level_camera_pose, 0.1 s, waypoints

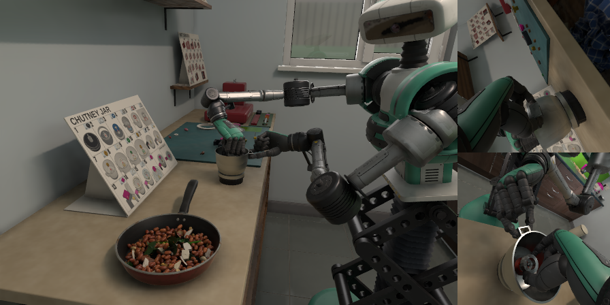R 21 362 1014, -5 100 -6, 79 0 -61, 19, tips 15 23 124, 15 69 125, 6 45 62, -10 43 56, -22 42 51. L 88 352 1033, -92 30 -25, 26 0 -97, 12, tips 15 -28 124, 15 -65 125, 7 -45 63, -10 -42 56, -22 -41 51. Base. Camera 1244, 1 32 95, 100 -3 0
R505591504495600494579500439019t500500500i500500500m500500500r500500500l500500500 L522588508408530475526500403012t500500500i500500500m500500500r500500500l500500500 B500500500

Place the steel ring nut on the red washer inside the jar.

R505591504495600494578500438005t500512497i501488498m500499501r500499500l501499501 L522588508408530475526500403000t505465485i507534484
